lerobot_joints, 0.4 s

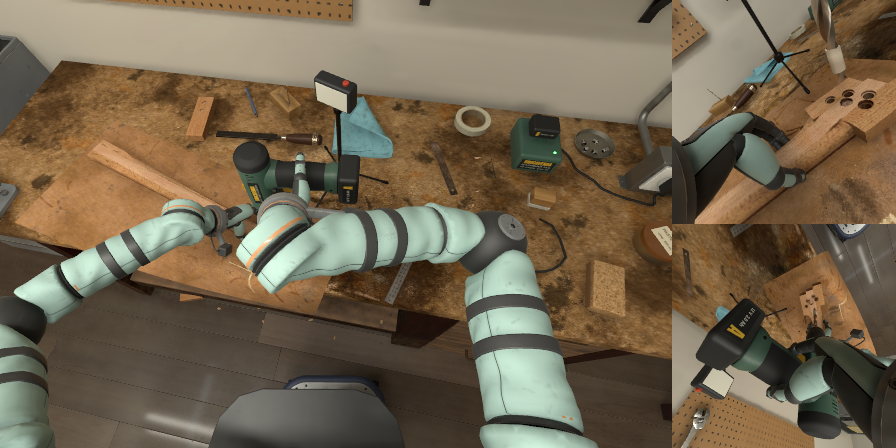R joints 77 24 -52 121 84 -142 -30, 467 3 328, 100 -5 1, 2 27 -96, 56, tips 12 25 106, 25 73 107, 3 113 99. L joints 49 53 -60 96 74 -50 41, 506 153 22, -9 -16 -98, -87 48 0, 37, tips 13 -15 104, 17 -63 105, 3 -65 105. Torso joints 338. Base. Camera 154 -71 750, 45 4 -89, 1 -100 -4
{"right_j1.pos": 77.3, "right_j2.pos": 24.1, "right_j3.pos": -51.5, "right_j4.pos": 120.6, "right_j5.pos": 84.4, "right_j6.pos": -141.5, "right_j7.pos": -29.6, "right_grip.pos": 69, "right_thumb_x.pos": 11.8, "right_thumb_y.pos": 24.9, "right_thumb_z.pos": 105.7, "right_index_x.pos": 24.5, "right_index_y.pos": 73.2, "right_index_z.pos": 107.1, "right_middle_x.pos": 3.3, "right_middle_y.pos": 113.1, "right_middle_z.pos": 98.5, "left_j1.pos": 49.3, "left_j2.pos": 53.3, "left_j3.pos": -60.3, "left_j4.pos": 96.2, "left_j5.pos": 73.7, "left_j6.pos": -50.1, "left_j7.pos": 41.2, "left_grip.pos": 46, "left_thumb_x.pos": 12.7, "left_thumb_y.pos": -14.7, "left_thumb_z.pos": 104.5, "left_index_x.pos": 17.4, "left_index_y.pos": -63.3, "left_index_z.pos": 105.1, "left_middle_x.pos": 3.1, "left_middle_y.pos": -64.8, "left_middle_z.pos": 105.3, "t1.pos": 337.7, "forward.pos": 0.0, "left.pos": 0.0, "turn_left.pos": 0.0}

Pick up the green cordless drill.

{"right_j1.pos": 74.5, "right_j2.pos": 24.2, "right_j3.pos": -53.1, "right_j4.pos": 121.3, "right_j5.pos": 79.5, "right_j6.pos": -139.2, "right_j7.pos": -31.8, "right_grip.pos": 50, "right_thumb_x.pos": 22.6, "right_thumb_y.pos": 62.3, "right_thumb_z.pos": 86.9, "right_index_x.pos": 17.4, "right_index_y.pos": 37.4, "right_index_z.pos": 99.7, "right_middle_x.pos": -1.9, "right_middle_y.pos": 114.6, "right_middle_z.pos": 97.2, "left_j1.pos": 49.1, "left_j2.pos": 53.2, "left_j3.pos": -60.3, "left_j4.pos": 96.2, "left_j5.pos": 73.4, "left_j6.pos": -49.9, "left_j7.pos": 41.3, "left_grip.pos": 27, "left_thumb_x.pos": 15.9, "left_thumb_y.pos": -48.5, "left_thumb_z.pos": 93.3, "left_index_x.pos": 16.8, "left_index_y.pos": -42.1, "left_index_z.pos": 99.2, "left_middle_x.pos": 3.5, "left_middle_y.pos": -52.5, "left_middle_z.pos": 102.0, "t1.pos": 337.8, "forward.pos": 0.0, "left.pos": -0.2, "turn_left.pos": 0.0}
